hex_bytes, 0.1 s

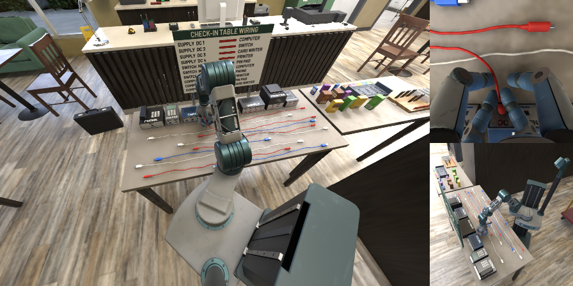R -62 688 676, 0 100 3, -84 -2 54, 14, tips 0 -25 158, 25 0 158, 0 8 157, -16 0 159. Base. Head -54 54. Camera 720, 0 81 59, 100 0 0

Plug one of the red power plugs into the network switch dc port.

7EF81681480E801805E62800800800800800800800800800800800800800800800800800
